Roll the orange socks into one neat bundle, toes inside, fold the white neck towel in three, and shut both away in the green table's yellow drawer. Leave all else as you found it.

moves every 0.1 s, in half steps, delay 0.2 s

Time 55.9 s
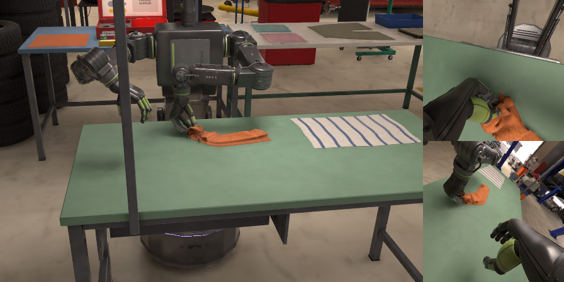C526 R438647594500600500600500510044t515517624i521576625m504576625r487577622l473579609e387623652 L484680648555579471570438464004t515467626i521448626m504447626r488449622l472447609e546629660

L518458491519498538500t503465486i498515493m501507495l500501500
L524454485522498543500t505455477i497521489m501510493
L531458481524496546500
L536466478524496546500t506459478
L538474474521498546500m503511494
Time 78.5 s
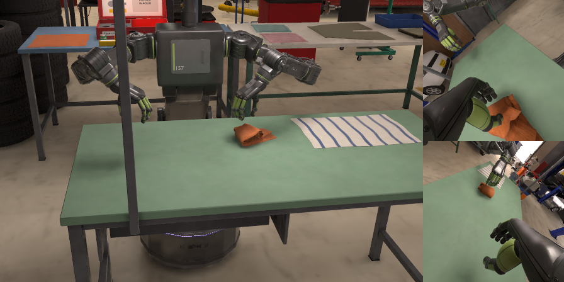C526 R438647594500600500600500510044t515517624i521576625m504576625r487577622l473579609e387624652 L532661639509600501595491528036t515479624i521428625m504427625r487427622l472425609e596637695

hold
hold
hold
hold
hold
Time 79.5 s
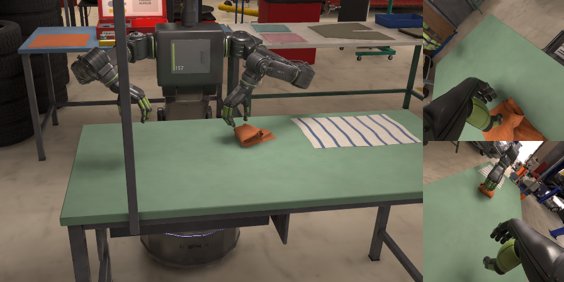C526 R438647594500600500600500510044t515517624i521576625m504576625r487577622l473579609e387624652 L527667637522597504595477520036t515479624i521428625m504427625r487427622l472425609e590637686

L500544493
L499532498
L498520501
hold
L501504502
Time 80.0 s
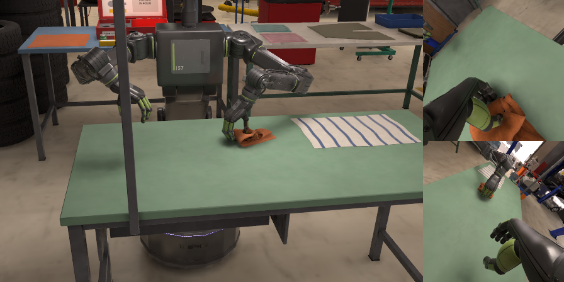C526 R438647594500600500600500510044t515517624i521576625m504576625r487577622l473579609e387624652 L527679635522597504595478521036t515479624i521428625m504427625r487427622l472425609e589643688

hold
hold
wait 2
L501500502503500493500t500495500i500504500m500505500r500506500l500504500
L501500502503500486500
L503500501504500483500t500495500i500504500m500505500r500506500l500505500
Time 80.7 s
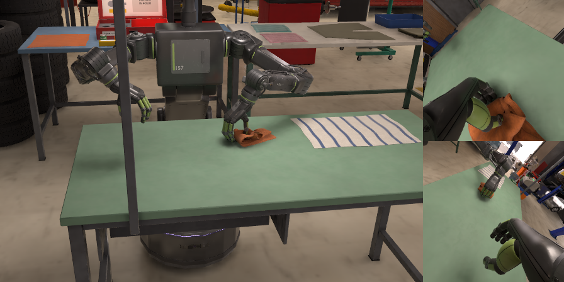C526 R438647594500600500600500510044t515517624i521576625m504576625r487577622l473579609e387624652 L527680635523597504595477521037t515479624i521428625m504427625r487427622l472425609e589643688

L502500503504500483500t500495500i500504500m500505500r500506499l500505500
L502500503503500482500i500504500m500505500r500506500l500505500
L504500502503500482500t500495500i500504500m500505500r500506500l500505500
L503500501504500483500t500495500i500504500m500505500r500505500l500506500
L504502502504500483500t500494500i500504500m500505500r500506500l500506500
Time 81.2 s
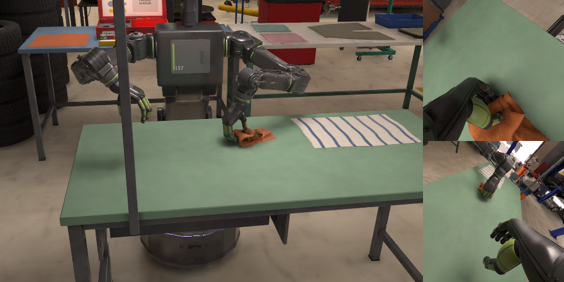C526 R438647594500600500600500510044t515517624i521576625m504576625r487577622l473579609e387624652 L528680635538592508590461520024t515474625i521434625m504435625r487437622l472433609e585641683

L502502503503500482500t499494500i500505500m500505500r500506500l500506500
L504502502503500482500t499493500i500505500m500505500r500506500l500506500
L502502503504500483500t500492499i500505500m500506500r500506500l500506500
L504502502504500483500t500491499i500506500m500506500r500506499l500506500
L504502502504500483500t500496499i500506500m500506500r500506499l501506500
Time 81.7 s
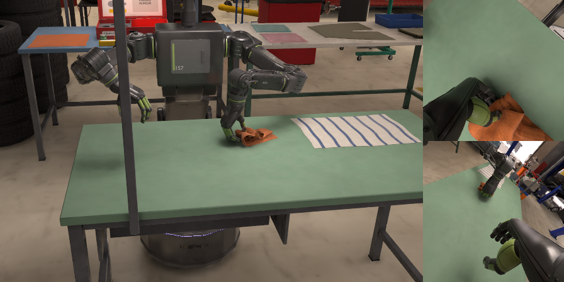C526 R438647594500600500600500510044t515517624i521576625m504576625r487577622l473579609e387624652 L529680635552584511582446518015t515471626i521439626m504442626r487445622l472442610e581639678

L504502502503500486500i500507499m500507499r500505499l501506500
L507488503500496500500i500508499m500507499
L512472504495494515500i500508499m501507499
L521456508490490532500i500507499
L529446513489488542500t501486497m501504498
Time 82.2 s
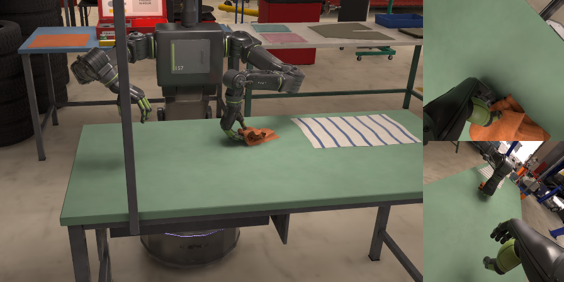C526 R438647594500600500600500510044t515517624i521576625m504576625r487577622l473579609e387624652 L530679636559580514578440519010t515472626i521446626m503449626r487452621l473450610e578638675

L538446516486486546500t503471491i498513495m501508496e571494573
L548454520486486546500t505458482i498519491m501512493e574496588
L554466523486486546500t506455478i498522489m501514492e569500600
L557476523484486546500
L558486525481486545500i499523489
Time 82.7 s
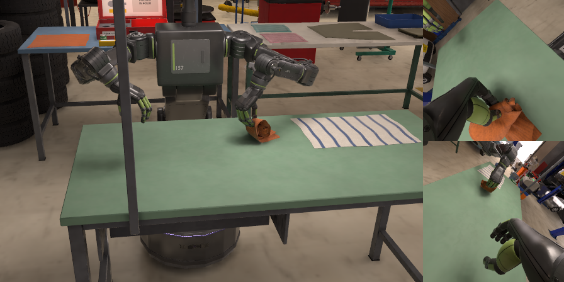C526 R438647594500600500600500510044t515517624i521576625m504576625r487577622l473579609e387624652 L537668638526596509591473532005t514470626i520449626m505449627r487452622l473451610e595636692

L557498528481486545500
L552510527481488545500m503515492
L547518523478488544500
L538526519478486544500
L528530515477486543500
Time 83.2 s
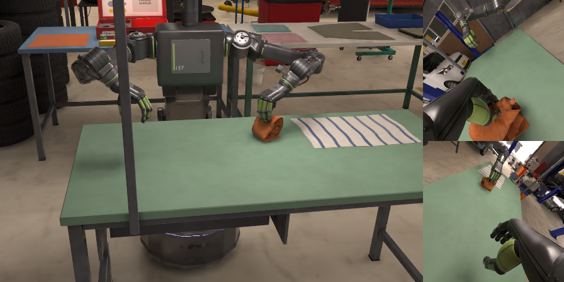C526 R439647595500600500600500510044t515517624i521576625m504576625r487577622l473579609e387624652 L551665645484598491588518544004t514467625i521447626m502448627r487451622l473451610e608634725

L518528510481488533500i497525488
L510522505484490524500
L501512502t506459480
L498504501498498504500
L497498502
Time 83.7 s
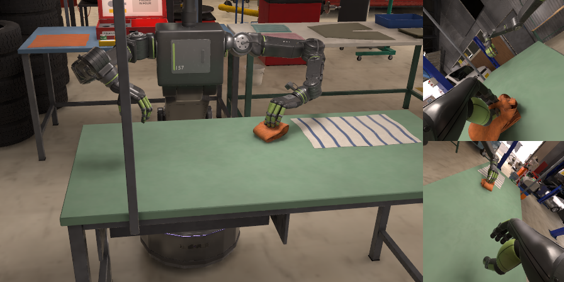C526 R439647594500600500600500510044t515517624i521576625m504576625r487577622l473579609e387624652 L558673647456584469570554547004t514466625i522447627m503448628r487451622l473451610e610625740

hold
hold
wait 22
Rt500504500i500498500r500496500l500496500 Lt506463482i497521490m502513492r501500500l499498500
Rt501516498i500492499m500497500 L499496503t503481493i499503498m501499497r500492500l499493501
Rt500505500i500497500m500499500 L502494503t501504499i499488499m501486498r499482500l498479501
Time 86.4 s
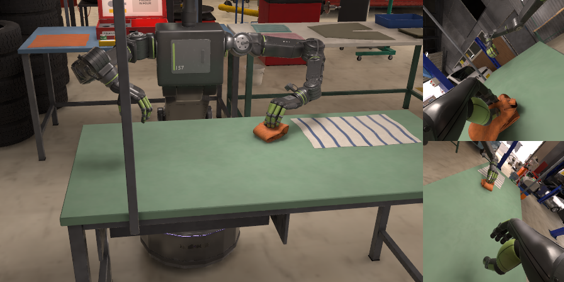C526 R439647594500600500600500510044t515517624i521576625m504576625r487577622l473579609e387624652 L558673647456584469570554547004t514466625i522447627m503448628r487451622l473451610e610625741

Rt501517496i500491498m500494499 L503494505t501513500i499483499m500483498r500480499l499477500
Rt500494501i500501500m500498500 L506492506t501517501i499484498m500484498r501484499l501482499
R500498504 L507490507t501514501i499488499
R509500515i500504501 L510486508t500505500i500496499m500496499l501497499
R519502526500498500500i500502501 L511480510502502499500t500500499i500501500m500501500
